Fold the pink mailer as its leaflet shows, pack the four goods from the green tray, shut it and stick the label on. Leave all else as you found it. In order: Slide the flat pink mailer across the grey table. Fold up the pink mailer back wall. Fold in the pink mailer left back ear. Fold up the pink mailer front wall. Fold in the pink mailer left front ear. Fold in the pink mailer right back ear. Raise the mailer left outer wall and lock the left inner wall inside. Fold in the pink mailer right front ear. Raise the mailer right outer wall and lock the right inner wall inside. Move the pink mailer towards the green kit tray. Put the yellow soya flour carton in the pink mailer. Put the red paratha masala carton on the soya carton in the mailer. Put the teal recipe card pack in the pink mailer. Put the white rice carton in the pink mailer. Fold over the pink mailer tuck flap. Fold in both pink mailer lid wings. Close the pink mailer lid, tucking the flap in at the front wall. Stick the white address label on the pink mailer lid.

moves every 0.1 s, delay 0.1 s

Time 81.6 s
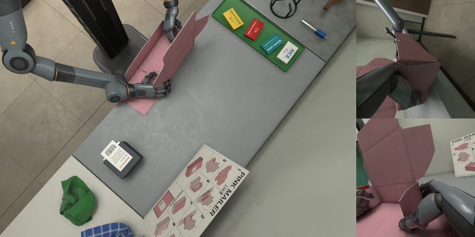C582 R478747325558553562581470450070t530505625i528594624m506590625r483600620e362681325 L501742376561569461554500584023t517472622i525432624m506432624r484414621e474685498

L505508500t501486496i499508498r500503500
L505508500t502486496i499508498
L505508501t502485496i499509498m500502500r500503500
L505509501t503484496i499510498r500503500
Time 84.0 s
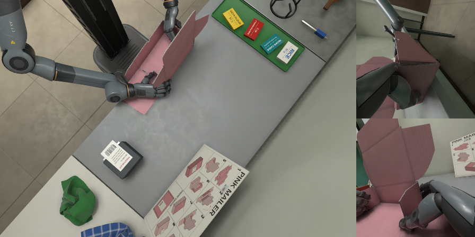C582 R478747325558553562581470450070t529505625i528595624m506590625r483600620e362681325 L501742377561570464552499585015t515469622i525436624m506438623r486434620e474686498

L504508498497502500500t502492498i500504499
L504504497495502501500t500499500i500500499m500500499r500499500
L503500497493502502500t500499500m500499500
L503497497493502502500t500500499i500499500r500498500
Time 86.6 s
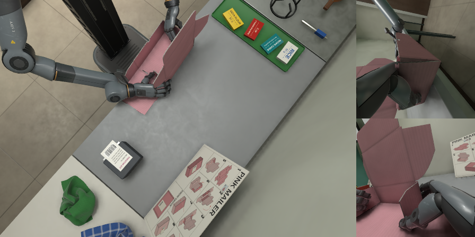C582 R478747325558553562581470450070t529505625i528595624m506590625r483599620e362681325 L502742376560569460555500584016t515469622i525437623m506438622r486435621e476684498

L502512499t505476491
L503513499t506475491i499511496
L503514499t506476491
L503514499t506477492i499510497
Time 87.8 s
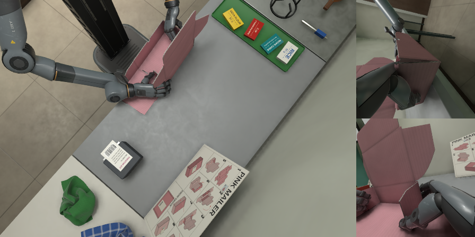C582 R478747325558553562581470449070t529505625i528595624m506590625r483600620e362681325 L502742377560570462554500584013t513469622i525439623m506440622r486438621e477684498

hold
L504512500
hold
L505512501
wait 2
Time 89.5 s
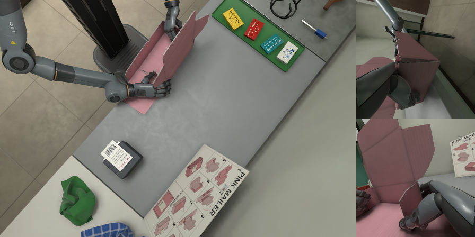C582 R478747325558553562581470449070t530505625i528594624m506590625r483600620e362681325 L502742377560570463554499584012t514467621i525438623m506439622r486438621e477684498

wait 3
Rt490521499i499484501m500501500 L503508499t505481494i499508498m500501500
Rt489517499i499486501m500503500 L503511499t504485495i500506498m500500501
Rt489515500i499488502 L503514499t504487496i500505499m500499501
Rt489513500i499489502m500503500 L504517499t505488497i500504499
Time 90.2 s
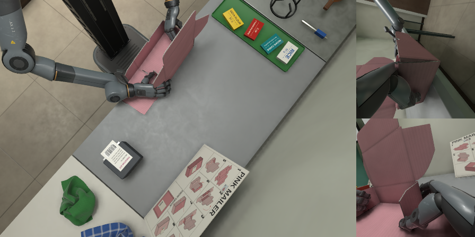C582 R478747325558553562581470449071t529505625i528594624m506591625r483600620e362681325 L502742377561570462554499584013t514468622i525438623m506439623r486438621e476684498

Rt489511500i499489502m500502500 L504517500t505488497i500503499m500499500
Rt489510500m500502500 Lt505489497
Rt489509501i499489502 Li500501499m500499500
Lt504489497i500501500
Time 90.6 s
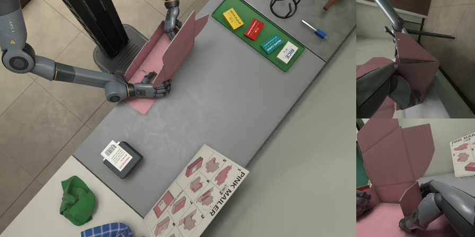C582 R478747325558553562581470449073t529505625i528596624m506593625r483599620e362681325 L502742376560571462554500584014t513470622i525440623m506438623r486438621e477684497

Rt489508501
Li500501500
Lt504489498
Rm500501500
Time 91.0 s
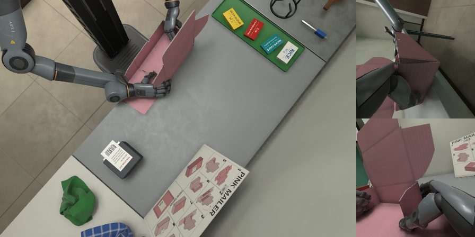C582 R478747325558553562581470449074t530505625i528597624m506594625r483599621e362681325 L502743376559571462554499584016t513470622i525439623m506438623r486438621e478684497

Lm500499500
R501513501 L505516500
R502513500 L506517500
R503513500
R503512499t492506500i499492501r500495500 L506517500
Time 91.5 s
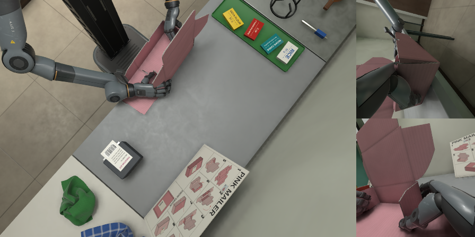C582 R478747325558553562581470449074t529505625i528596624m506595625r483598621e362681325 L501743376559572462555500584017t513471623i525439623m506437623r486438621e479684497

R504512499t497502500i500498500r500499500
R505512498t500500501i500502500r500501500
R505511498t499500501i500504500m500502500r500503500
R506511497t497502500i500501500m500499500r500500501
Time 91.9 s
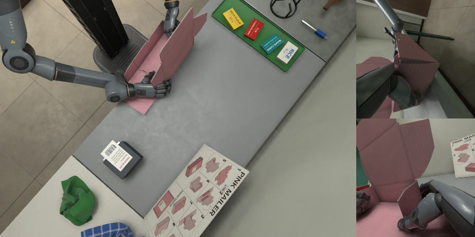C582 R478747325558553561581469450075t533504625i528596624m506595625r483598620e363681325 L501743377559572462555499584017t513471623i525439623m506437623r486438621e478684497

R507510496t496501500i500500499m500501500r500501500 L508515499
R507509496t495498501i500503500m500503500r500503500
Rt494498501m500504500r500504500
Rt493499501
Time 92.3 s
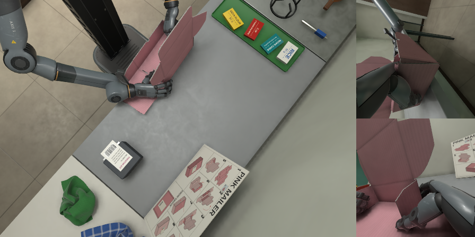C582 R479747325558554561581469450081t535501625i528599624m506597625r483601620e364682325 L501743377559571462555500584017t513471623i525439623m506437623r486438621e477684497

Rr500503501 Lt504489497
Rt491500501m500501500
Rt491501501
Rt490501501r500499500
Rt478494499i500498501r500498500 L508514499t504486496i500503499m500501500
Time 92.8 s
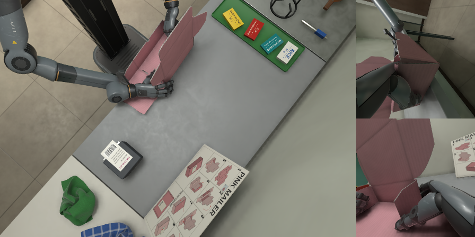C582 R479747325558553562581470450084t535500625i529601624m506599625r482605621e364681324 L501743377559571462554499584017t514471623i525439623m506437623r486438621e477684497

R502509498t481498500i500496501m500499500r501492500 L507511499t506476492i499508498m500504499
R500510499t483505501i499492502m500497500r501489500 L506507498t506473490i499509496m500505498
R498511499t486516502i499488502m500494500 L504504497t506471489i499511496m500506498r500502500
R497512499t487520502i499488501m500494500 L503501496m500505499r500503500
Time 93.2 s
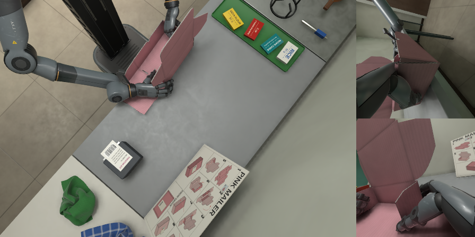C582 R480747325557553562581471450081t532499625i528595626m506598625r483600620e364681324 L501743377559572463554498584010t515469622i524443622m506441622r486438621e478684497

R497512499t488527501i499487501m500493500 L502501496t504472489r500503500
R497513499t488528500i499487500 Lt504472489i499508498m500503500r500503500
R496513500t488529498i499486500m500494500r501492501
R495513501t489524497m500495500r501490501 L501502496497503499500t504472488r500502500
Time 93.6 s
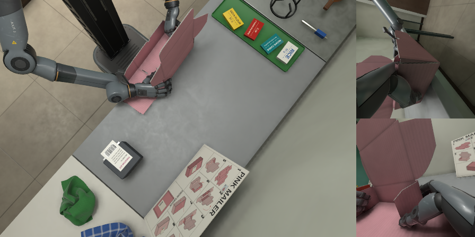C582 R479747325557553563582470450056t529516627i527586626m506590625r483600620e363681324 L502743377560571463553498584006t516467623i524445622m506444622r486441621e476685497

R496512501499504501500t491513496i499489499m500495499r501488501 L504502494497506499500m500502499
R496510500500507502500t493515493i498479496m500482498r502482501 L508501491498508499500m500503499
R496509499501508503500t494504497i499484497m500485499r502478501 L512501490498509499500
R496509498501508503500t496499499m500487499r502474501 L513501490497509499500t504472488i499510496m500506498r500505498
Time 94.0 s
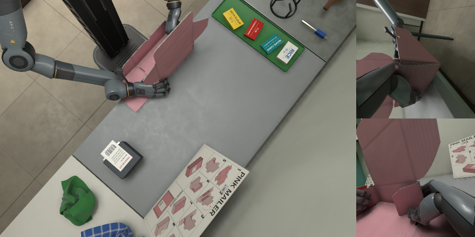C582 R478747326561553558578468447023t521536621i526572625m506578624r483597620e360683327 L503743374558571459559499581004t515465622i524445622m506444622r486442621e482683496

R495509499501508503500t499493502i500498500m500494500r503471501 L512502490498508499500t504473489m500507498
R494510499502508504500t500493502i500500501r502473500 L512502491499507499500
Rt498493502i500499501m500499501r502476499 L510502494
R496513500m500499501r502479498
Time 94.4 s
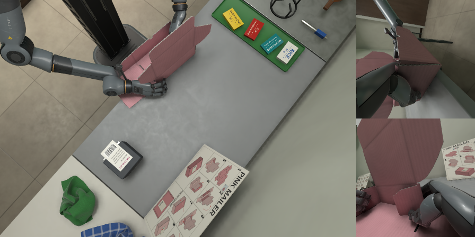C582 R477746325567553552573467440021t519532622i525568624m506569624r484585623e356686334 L506743371553570453567500574004t515465623i524446622m506444622r486443621e493677493

Rr502480498
Rr502480498
Rt498497501
Rt498496501 L504505498499500498500t504476490i499508497r500504498
Rr502480497 L503508498500500497500t504477491i499507498m500505498
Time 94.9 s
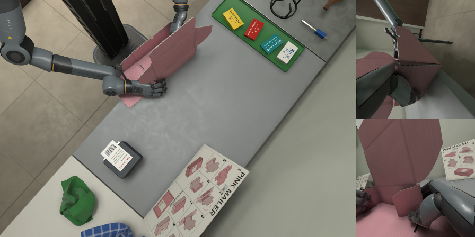C582 R477746324568553551572466440022t519529623i525568625m506568625r484582624e355687335 L507743371553570452568499574004t515465623i524446622m506444623r486442621e495676492

L503510498501500497500t504478492i500506498r500504499
L503512498501500497500t503479492r500503499
Ri500499500 L503515499501500496500t504479492m500503499
L503517499501500495500t504480493r500503499
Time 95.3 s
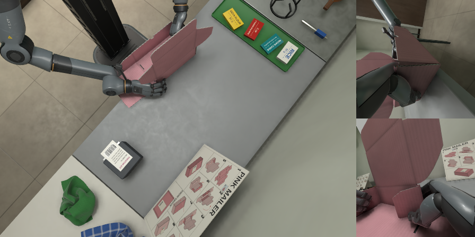C582 R477746324568553551572466440024t518527623i525568625m506568625r484582624e356687335 L507743371553571454568496573004t515465623i524446623m506444622r487443621e496675491

hold
Li500506498
hold
hold
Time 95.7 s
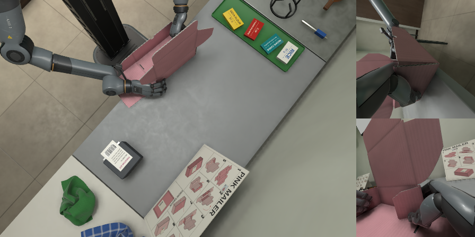C582 R477746325568553551572466440026t518526624i525568625m506568625r484582624e356687335 L507744371553572455569494572004t515465623i524445623m506444623r487443621e498674490

L502511499
L502507499
R497513501 L502506499
L502507499497498496500
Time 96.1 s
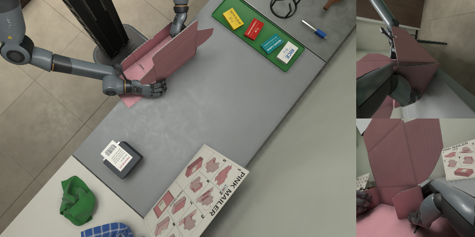C582 R477746324568553551572466440026t518526624i525568625m506568625r484582624e355687335 L507744371553572455569493572004t515465623i524445623m506444623r487443621e498674490

hold
R497512501
hold
hold
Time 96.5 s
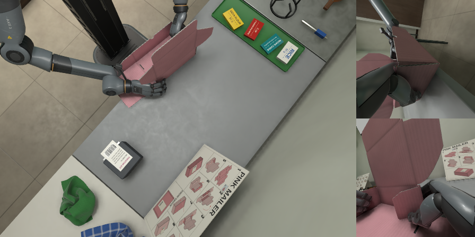C582 R477746324568553551572466439026t518526624i525568625m506568625r484581624e355687335 L507743371554571455569494572004t515465623i524445623m506444623r487443621e497675490

R497512501503501504500t499499500
hold
hold
R497511501
hold
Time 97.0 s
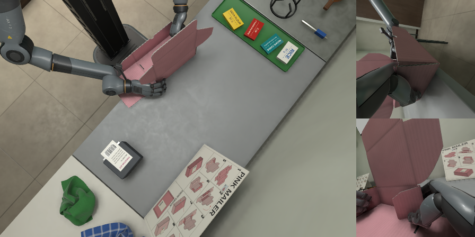C582 R477746325568553551572466439026t518526624i525568625m506568625r485580624e355687335 L507743371554571455569494572004t515465623i524445623m506444623r487443621e497675490

hold
hold
R498511501
R498510501
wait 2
R498510500
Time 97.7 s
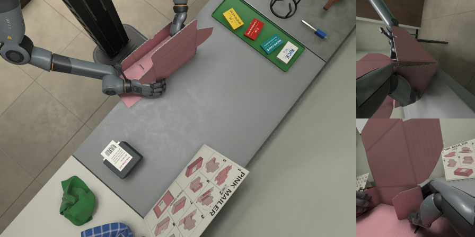C582 R477746325568553551572467439027t517525624i525568625m506568625r485578624e355687335 L507743371554571455569494572004t515465623i524445623m506444623r487443621e497675491

R502510498503498504500 L502508498498496497500
R506510496503496504500 L502508498498494497500
R508511495503495504500 L502508498499493497500
R509512494503494504500 L502508498499492497500
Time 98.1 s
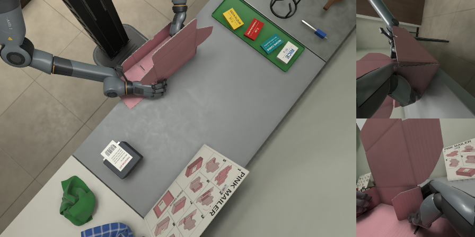C582 R478745324566554553574467441027t517524624i525568625m506568624r485572622e357685332 L507743371556570456567494574004t515465623i524445623m506444623r487443621e494677491

R510512494502494504500 L502508498499492497500
R510513494502495504500 L503509498500492497500
L503511498
R503514497 L503514498
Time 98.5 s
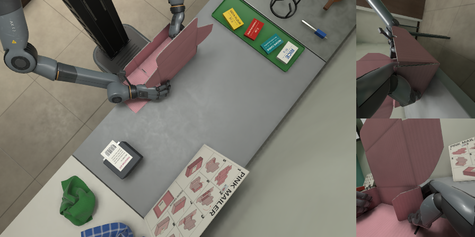C582 R482745321560554558579467448027t517524624i525568625m506568625r486557618e364682325 L507743371560570461560494580004t515465623i524445623m506443623r487443621e488681491

L503517498
L503519498
R502514498 L503519499
hold
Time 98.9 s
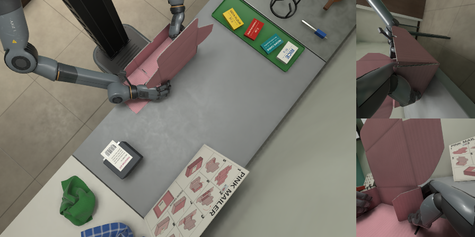C582 R482745321560554558579468448028t517524624i525568625m506568625r486557618e365681324 L507743371559570461560494580004t515465623i524445623m506444623r487443621e488682491

hold
hold
L503518498498497496500t502491497i500503499m500501500r500502499
L503517498t501500500i500501500m500501500r500501500
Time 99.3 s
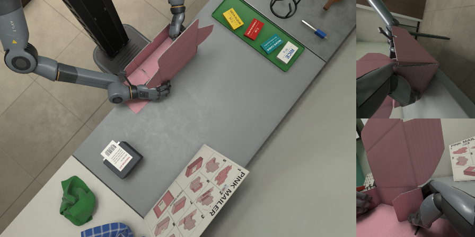C582 R482745321560554558579468448028t516524624i525568625m506568625r486557618e365681324 L507744371559572462560494580004t514465623i524445623m506443623r487443621e489681490

L502517498t500501500i500499500m500499500r500499500
L502517497
L502516496t501500500i500499500m500499500r500499500
L503515494t501499500
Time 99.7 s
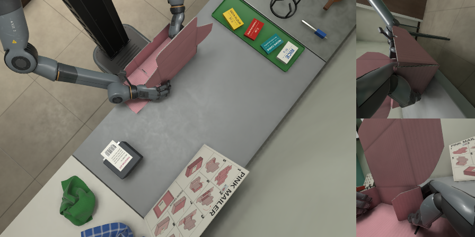C582 R482745321560554558579468448028t517524624i525568625m506568625r486557618e365681324 L506744371558572462559494580008t514467623i524443623m506442623r486442621e489681490

L503515493t501506500i501493500m500493500r499492500
L503515493t502503500m500495500r499494500
L503514493t503509500i501487501m500490501r499491500
Lt503507500i501488501m500494501r499494500
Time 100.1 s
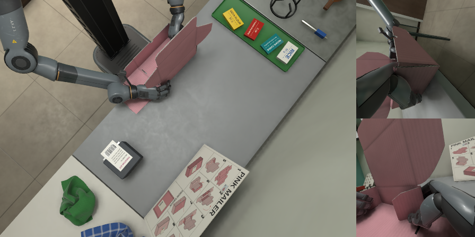C582 R482745321560555558579468448027t517524624i525568625m506568625r486557618e365681324 L506744371558572462559494580019t515472623i525437623m506437623r486436621e489682490

R502514498502499502500 Lt503507500m500495501
Li500499500
L504511494t501499500i500499500r500501500
L504507494t500492500i500503500m500501500r500503500
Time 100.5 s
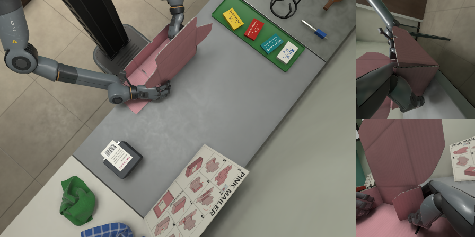C582 R482745321560554559580468449027t517524624i525568625m506568625r486557618e365681324 L506744371558572462560495580034t518480623i526427624m506431624r485431621e489682490

L504504494t500486498i500505499m500503499
L504501494t501481496i499509499m500505499
L503498495t501487497i500506499
L502496495t500498500i500501500m500501500
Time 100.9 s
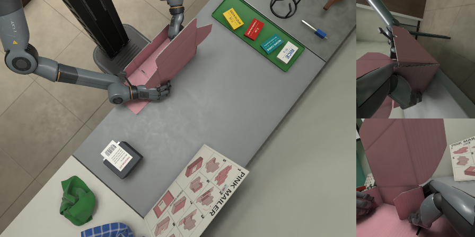C582 R482745321560554559580468449027t517524624i525568625m506568625r487556617e365681324 L506743370559571462559494581020t517469622i526431624m506433624r486433621e488683490

Lt499504501i500497500m500499500
Lt499506502i500496501
Lt499506501m500498500
Lt500505501i500498500
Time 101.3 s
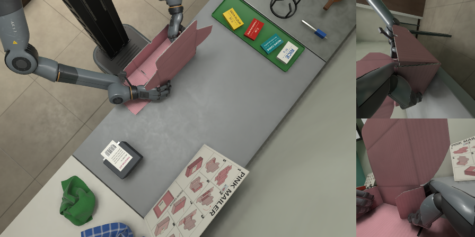C582 R482745321560554559580468449027t517524624i525568625m506568625r487556617e365681324 L506742369561569461558494581021t517469622i526431624m506433624r486434621e486684491

Li500498500
Li500498500
Lt500501500
L503502498t501496500i500502500m500503500r500501500
Lt501489498i500506499m500505499
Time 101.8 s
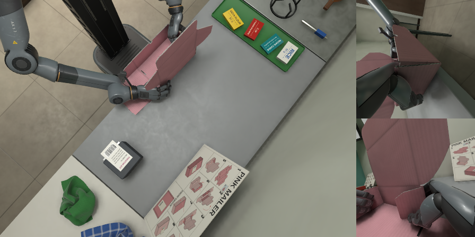C582 R482745321560554559580468449027t517524624i525568625m506568625r487556617e365681324 L506742369562568461558494581028t517474623i526428624m506431624r486433621e485684491

L503501499t502480494i499512497m500507498
L503501499t502476491i499514496m500509497
L504502500t501486495i499510497
Lt501492498i500505499m500507498r500503500
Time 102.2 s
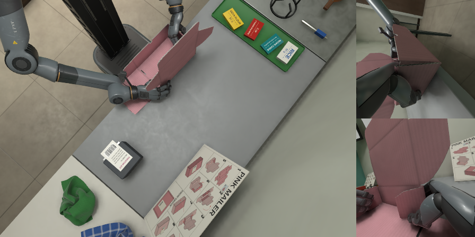C582 R482745321560554559580468449027t517524624i525568625m506568625r487556617e365681324 L507741370562568462557493582010t518462620i525436622m506436623r486434621e485684491

L503502499t501492498i500505499m500507498r500504500
L503501500t501491497m500507498
Lt501488496i500507499m500508498r500504498
L503502499t502485494i499508498m500508497r500505498
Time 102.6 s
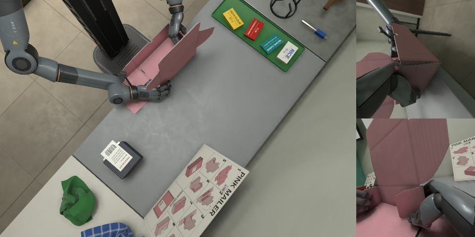C582 R482745321560554559580468449027t517524624i525568625m506568625r487556617e365681324 L507742371562568462557493582006t518461621i525439622m506438623r486437622e485683491

L503502499t502482493i499509498m500509497
Li499508497
Lt503480492i499510496m500511496
Li499511496
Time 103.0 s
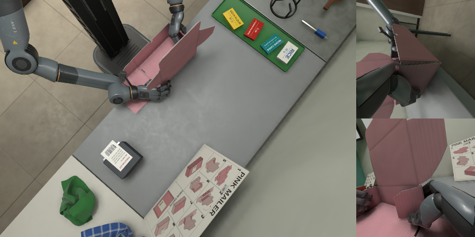C582 R482745321560554559580468449027t517524624i525568625m506568625r487556617e365681324 L507742371562568462557493582004t517461621i525440623m506439624r486438621e486683492

Lt503479491
Lm500511495
L502504498
L502509498
L502512498
L502516499
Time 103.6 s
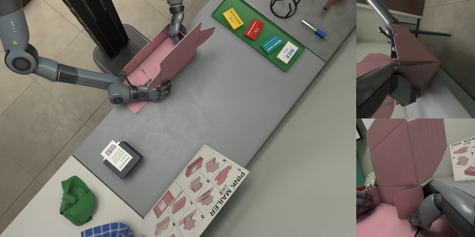C582 R482745321560554559580468449028t517524624i525568625m506568625r487556617e365681324 L507742371562568462558493581004t517461621i525441623m506440624r486438621e485683492

L502517499
Lt504477490m500508497
hold
hold
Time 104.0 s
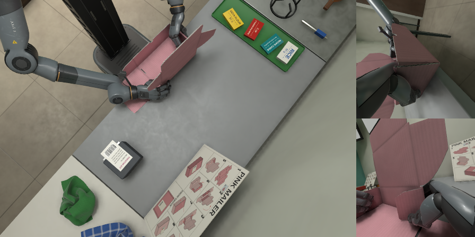C582 R482745321560554559580468449028t517524624i525568625m506568625r486557617e365681324 L507743371561570462558494581004t516461621i525441623m506440624r486438621e487683491

R501513499r500504502
R501508499i500499500r500502502 Lt503481492i499508497m500507497r500503499
R502503498t500499500i500501500r500499500 Lt503485494i500506498m500506498r500502499
R502502498m500501500r500500499 Lt502487496i500505499m500505499
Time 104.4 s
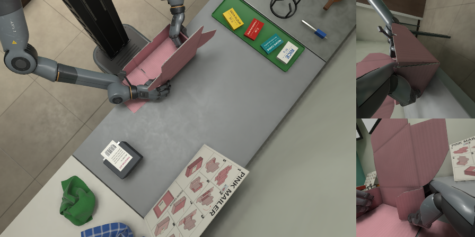C582 R482745321559555559580469449028t517524624i525568625m506568625r486558618e364681324 L507743370560571462558494581004t516461621i525441623m506439624r486438621e488682490

Rt500498500i500502500m500502500r500501500 Lt502489496i500504499
Rt500498500i500503500m500503500r500503500 Lt502490497i500503499m500504499r500501500
R500502498502502501500t500496500i500504500m500504500r500504501 Lt502490497
R490501495504507501500t500490500i501510500m500509500r498518502 Lt502491497i500502499
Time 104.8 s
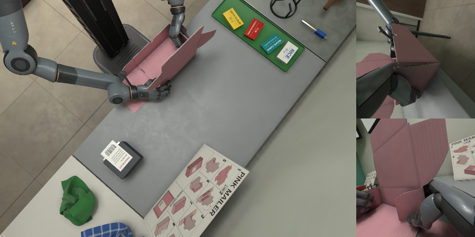C582 R482745321559555560580470449032t516522624i526570625m506570625r486558618e364680323 L507743370560571462558494581005t516462622i525441623m506440624r486438620e488682491

R478499491506512501500t500497500i500502500m500501500r499514503
R473498488507512501500t501494500i500505500m500505500 Lt502492498m500503499
R473498487507509500500t501500500i500500499m500501500r500505501 Li500502500
R475499487506505500500t500494500i500505499m500508500r499509500 Li500502500
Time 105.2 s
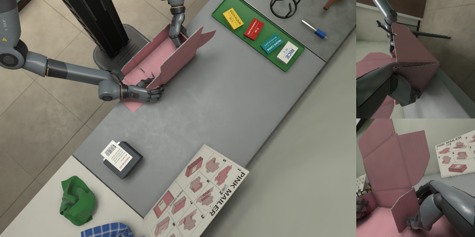C582 R472744318567551554572476435046t517515624i526579625m506576625r485574621e354682329 L507743370559571462559494581006t516462622i525440623m506439624r486438621e488682491

R478499489506502500500t500499500i500499499m500502500r500505500
R481499491506500500500t500494500i501506500m500507500r499508500
R482499493505499500500t500498500i500501500m500502500r500503500
R483498496502499500500t500493500i501507500m500507500r499508500
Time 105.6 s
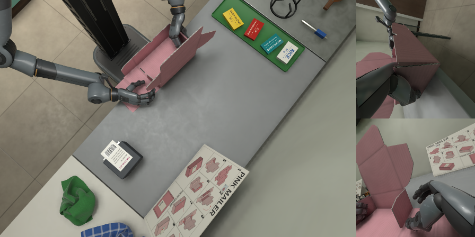C582 R463742314569546556569481431052t517512624i527581625m506580625r484580621e347677329 L507743370559571462559494580006t516462622i525440623m506439624r486438621e489682491

R483496500498500500500t500498500i500502500m500502500r500503500
R483493503494503500500t500496500i500505500m500505500r500505500
R482490505490505500500t500500499i500501500m500501500r500501500
R480488507487507499500
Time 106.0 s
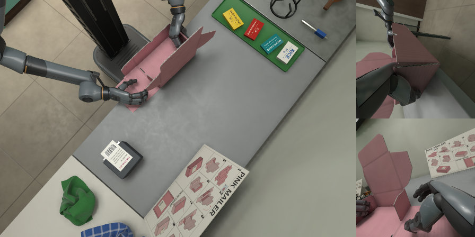C582 R454739315570549552568478430063t517507624i527587625m506586625r484587621e339674331 L507743370559571462559494580006t516462622i525440623m506439624r486438621e488682491

R478488508485507499500t500502500i500497500m500497500r500497500
R472490505485504498500t500503500m500498500
R468492503486499496500t500508500i500495500m500497500r500495500
R472495506486495496500t500501500i500499500m500499500
